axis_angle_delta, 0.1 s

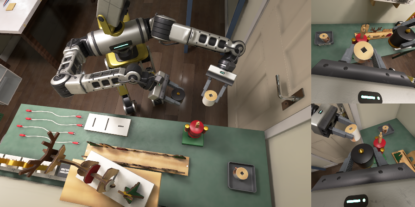R 490 177 293, 43 71 -55, 85 -52 0, 56. L 527 305 275, 57 -62 -54, -74 -67 0, 50. Base. Camera 791 56 941, -42 3 -91, 28 96 -10

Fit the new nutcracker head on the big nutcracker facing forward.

right position: 0.0 0.0 0.0; rotation: 0.66 -0.43 0.61 0.2; gripper: 4.2
left position: 3.0 -3.1 4.1; rotation: -0.15 -0.15 -0.98 9.5; gripper: 3.6
base: 0.0 0.0 0.0
